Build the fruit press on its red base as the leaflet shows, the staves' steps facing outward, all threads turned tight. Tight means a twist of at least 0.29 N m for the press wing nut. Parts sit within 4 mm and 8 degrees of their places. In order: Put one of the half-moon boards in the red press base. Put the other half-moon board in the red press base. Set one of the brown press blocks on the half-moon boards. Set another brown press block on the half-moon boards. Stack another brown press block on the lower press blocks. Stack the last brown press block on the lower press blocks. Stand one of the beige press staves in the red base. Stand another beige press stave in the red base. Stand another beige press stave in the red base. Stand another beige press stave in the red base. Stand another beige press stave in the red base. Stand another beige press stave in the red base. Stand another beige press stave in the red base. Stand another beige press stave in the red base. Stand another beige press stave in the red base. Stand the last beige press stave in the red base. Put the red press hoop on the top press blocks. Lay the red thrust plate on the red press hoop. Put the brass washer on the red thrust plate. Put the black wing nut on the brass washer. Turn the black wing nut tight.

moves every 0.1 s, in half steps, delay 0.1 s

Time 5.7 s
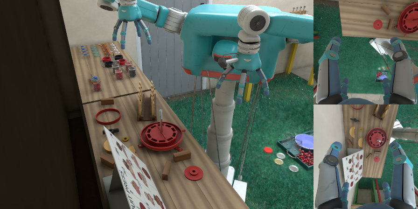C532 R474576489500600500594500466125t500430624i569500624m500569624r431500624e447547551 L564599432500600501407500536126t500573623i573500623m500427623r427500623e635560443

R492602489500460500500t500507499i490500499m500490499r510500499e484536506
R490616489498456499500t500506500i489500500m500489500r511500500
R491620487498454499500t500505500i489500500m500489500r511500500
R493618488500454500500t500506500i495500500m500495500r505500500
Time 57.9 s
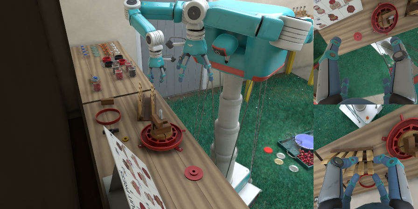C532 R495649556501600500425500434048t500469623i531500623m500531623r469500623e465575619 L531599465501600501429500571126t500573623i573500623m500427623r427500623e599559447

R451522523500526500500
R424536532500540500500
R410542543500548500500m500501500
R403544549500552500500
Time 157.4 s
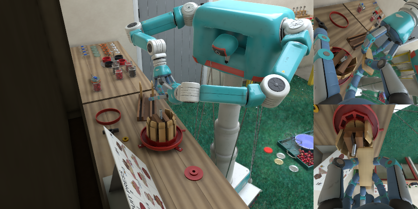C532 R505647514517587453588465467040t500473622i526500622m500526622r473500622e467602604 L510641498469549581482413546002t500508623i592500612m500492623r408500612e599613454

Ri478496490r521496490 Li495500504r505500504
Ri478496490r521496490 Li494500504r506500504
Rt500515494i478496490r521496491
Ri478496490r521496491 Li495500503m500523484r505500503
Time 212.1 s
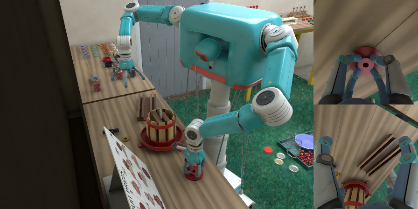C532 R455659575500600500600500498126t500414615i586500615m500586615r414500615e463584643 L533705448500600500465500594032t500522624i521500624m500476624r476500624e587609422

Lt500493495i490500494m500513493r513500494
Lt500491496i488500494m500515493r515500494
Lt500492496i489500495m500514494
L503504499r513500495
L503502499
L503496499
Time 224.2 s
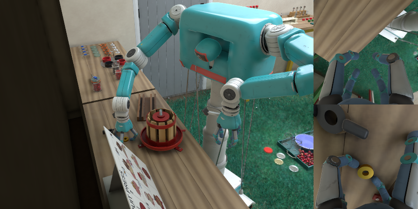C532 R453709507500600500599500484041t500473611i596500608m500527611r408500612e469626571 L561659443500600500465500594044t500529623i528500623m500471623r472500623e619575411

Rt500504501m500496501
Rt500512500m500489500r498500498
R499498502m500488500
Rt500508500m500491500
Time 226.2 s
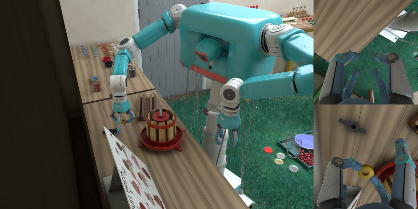C532 R453678507500600500599500484025t500481610i580500620m500519611r422500621e459615577 L561659443500600500465500594044t500529623i528500623m500471623r472500623e619575411

R547390498503494499500
R580422494502490501500
R607456494500490500500
R623478493501488498500i498500500
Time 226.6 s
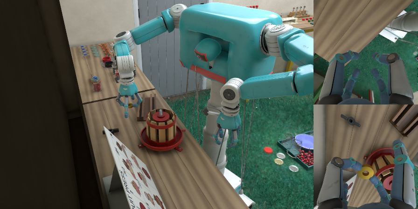C532 R466658506500600500599500489025t500481611i577500621m500519611r425500622e456606577 L561659443500600500465500594044t500529623i528500623m500471623r472500623e619575411

R626492492501488498500
R623498493501488498500
R610502493501488498500
R578514495
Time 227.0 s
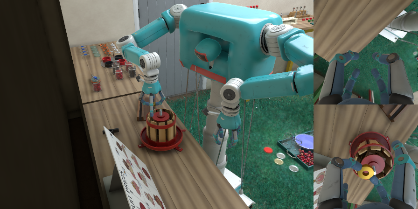C532 R492657503500600500600500498025t500481611i575500622m500519611r425500622e460609569 L561660443500600500465500594044t500529623i528500623m500471623r472500623e619575411

R541524498500496500500
R515520501
hold
hold
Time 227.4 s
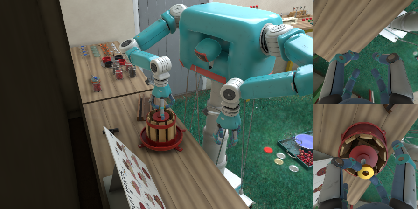C532 R500661503500600501600500501025t500481611i575500621m500519611r425500622e464612564 L561659443500600500465500594044t500529623i528500623m500471623r472500623e619575411

hold
R494500499
R488504497
R492506498499500502500
R497506501
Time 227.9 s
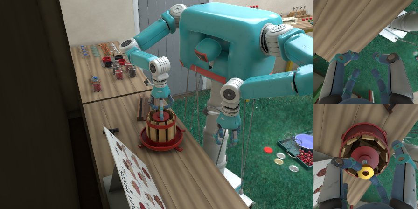C532 R499662502500600501600500501025t500481611i575500621m500519611r425500622e464613564 L561659443500600500465500594044t500529623i528500623m500471623r472500623e619575411

R502508501
R502510501
hold
hold
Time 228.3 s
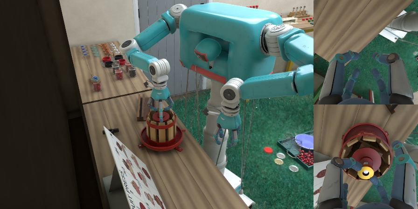C532 R498664502500600501600500501025t500481611i575500621m500519611r425500622e464613565 L561659443500600500465500594044t500529623i528500623m500471623r472500623e619575411

hold
R502510501
R502524501
R502526501
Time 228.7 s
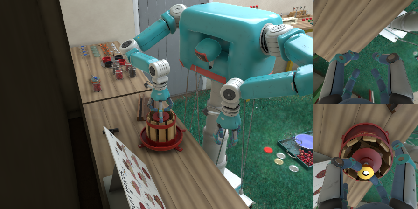C532 R498665502500600501600500501025t500481611i575500621m500519611r425500622e464614565 L561659443500600500465500594044t500529623i528500623m500471623r472500623e619575411

R502520501
R501510503
hold
hold
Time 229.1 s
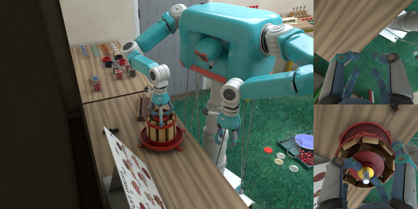C532 R498670502500600501600500501025t500481610i575500621m500519611r425500622e465616565 L561659443500600500465500594044t500529623i528500623m500471623r472500623e619575411

hold
Rt500502499m500495498
Rt500500501m500499500
Rt500498500m500501500
R500500500t500497500m500503500
Rt500496500m500504500
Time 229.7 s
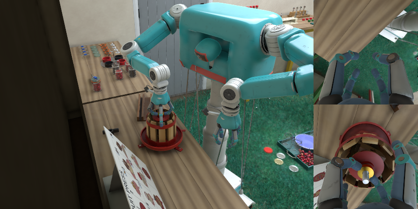C532 R498670502500600500600500501026t500480611i575500621m500520611r425500622e465616566 L561659443500600500465500594044t500529623i528500623m500471623r472500623e619575411

Rt500494500i506500497m500507500r494500497
Ri510500495m500507501r487500493
Ri515500492m500508502r486500492
Ri512500493m500504501r487500492
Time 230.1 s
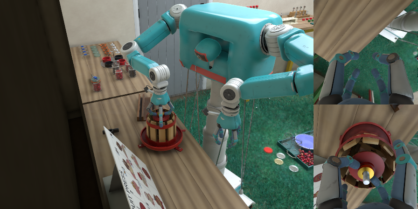C532 R498670502500600501600500501034t500475611i577500620m500523610r423500621e465616566 L561660443500600500465500594044t500529623i528500623m500471623r472500623e619575411

Rt500500501i511500492m500501501r489500492
R502490501i508500494m500499500
R502476501r495500496
R502464501
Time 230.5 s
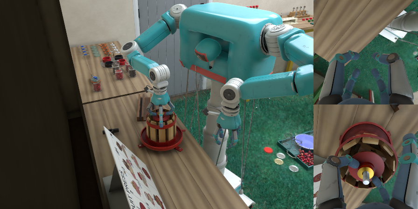C532 R498670502500600501600500501042t500473611i591500612m500528611r407500612e465616565 L561659443500600500465500594044t500529623i528500623m500471623r472500623e619575411

R501460503i501500499m500499500
R501466503
hold
hold
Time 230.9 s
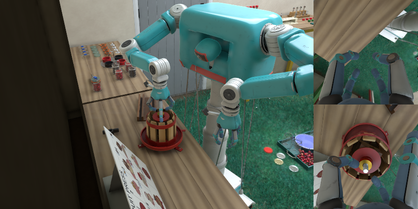C532 R498663502500600500600500501040t500473611i596500609m500527611r404500609e464613565 L561659443500600500465500594044t500529623i528500623m500471623r472500623e619575411

R502498501
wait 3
Rt500495505i497500503m500505505r503500502
Rt500484510i489500508m500520512r510500507
Rt500468513i481500513m500531513r518500512
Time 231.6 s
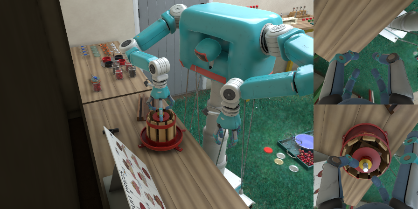C532 R498662502500600501600500501044t500471614i595500609m500529614r406500610e464613565 L561659443500600500465500594044t500529623i528500623m500471623r472500623e619575411

Rt500462508i479500512m500537508r519500511
Ri485500508r513500506
Rt500482498m500519498r506500502
Rm500509498r500500499
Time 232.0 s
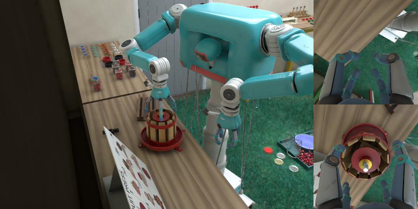C532 R498662502500600501600500501120t500433625i575500622m500566625r429500625e464613565 L561659443500600500465500594044t500529623i528500623m500471623r472500623e619575411

Rr497500498
R496498503500498500500t500503499i495500500m500497499r500500497
R475498506500490500500t500513500i487500500m500488500r508500497
R449498513500478500500
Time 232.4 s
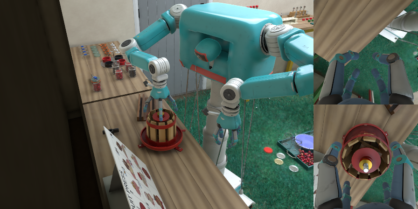C532 R498662502500600501600500502126t500430623i571500623m500570623r432500626e464613565 L561659443500600500465500594044t500529623i528500623m500471623r472500623e619575411

R419500521500466500500t500511500i489500500m500489500
R397502526500456500500t500507500i489500500m500489500r508500499
R386502529498450499500t500505500i488500500m500489500r510500500
R386500529498448499500t500504500i488500500m500489500r511500500
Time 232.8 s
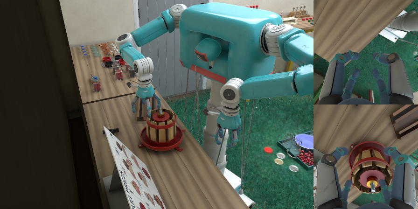C532 R479663507500600501596500529098t500444623i556500623m500556623r442500624e458608574 L561659443500600500465500594044t500529623i528500623m500471623r472500623e619575411

R383500530499448502500t500505500i488500500m500489500r511500500
R387502528499448502500t500506500i488500500m500489500r511500500
R387508528500448500500t500508500i488500500m500488500r511500500
R390516529500450500500t500508500i488500500m500488500r511500500
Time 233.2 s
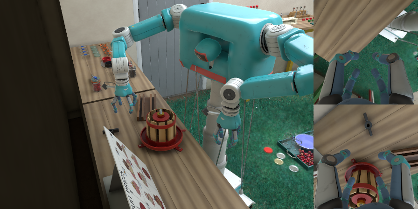C532 R453664514500600500578500563080t500450623i542500623m500543623r455500624e453603584 L561659443500600500465500594044t500529623i528500623m500471623r472500623e619575411

R404540525499458502500t500509500i488500500m500488500r512500500
R423568521499466502500t500509500i489500500m500489500r513500500
R455592511499478502500t500512500i495500500m500494500r508500500
R480602504499488502500t500512500i496500500m500495500r506500500
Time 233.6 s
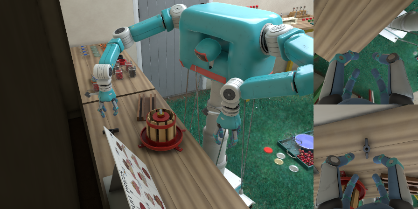C532 R435673519500600501558499581059t500459623i531500623m500532624r466500624e453604586 L561659443500600500465500594044t500529623i528500623m500471623r472500623e619575411

R497586501t500507499m500498499r503500499
R502558501t500506498i488500496m500488496r513500496
R502526501t500503500i499500500m500499500r502500500
R504506502t500506498i492500497m500492497r508500497
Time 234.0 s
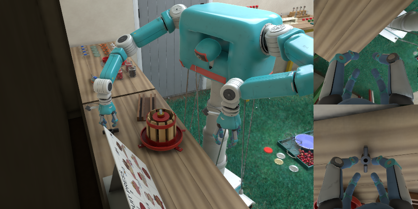C532 R433692519500600501554500584040t500470622i523500622m500524622r476500622e457612582 L561659443500600500465500594044t500529623i528500623m500471623r472500623e619575411

Rt500513496i485500494m500485494r515500494
Rt500501500i501500500m500501500r499500500
R500500500t500498502i508500503m500507503r493500503
R502512501498502499500t500494503i512500504r488500504
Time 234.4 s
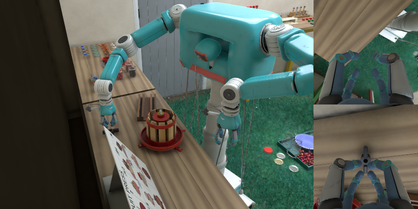C532 R433693519500600500554500584025t500478621i516500620m500517620r483500620e457613582 L561659443500600500465500594044t500529623i528500623m500471623r472500623e619575411

R503528504
R503536504500502500500
R504538502
R502530501m500501500
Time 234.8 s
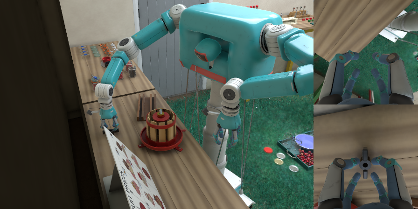C532 R433699520500600500555500584039t500473623i526500623m500526623r474500623e459616581 L561659443500600500465500594044t500529623i528500623m500471623r472500623e619575411

R500520500
R500510500
R502502501
hold
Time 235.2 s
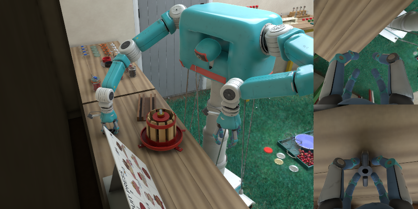C532 R433704520500600500555500584040t500473623i526500623m500526623r473500623e461619578 L561659443500600500465500594044t500529623i528500623m500471623r472500623e619575411

hold
Rt500508500i492500500m500491500r508500500
Rt500512500i488500500m500488500r512500500
Rt500512500m500488500r512500500
Rt500502499i497500499m500496498r503500499
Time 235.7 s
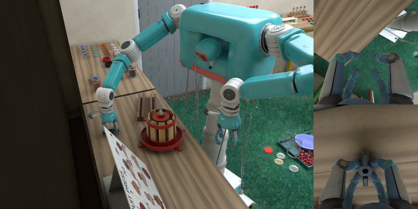C532 R433704520500600500555500584027t500480624i520500624m500520624r479500624e461619578 L561659443500600500465500594044t500529623i528500623m500471623r472500623e619575411

Rt500506495i490500493m500488492r511500493
Rt500513491i481500488m500479487r519500488
R502482501t500515491i479500487m500478486r522500487
R502456501i480500489m500480489r520500489
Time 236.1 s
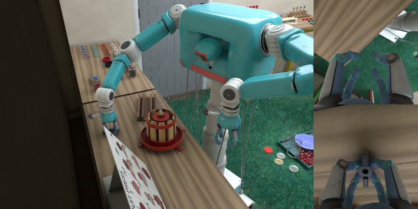C532 R433704520500600500555500584025t500480622i519500622m500518622r481500622e461619578 L561660443500600500465500594044t500529623i528500623m500471623r472500623e619575411

R500424500i481500490
R499394502r520500489
R501380503
R501374503
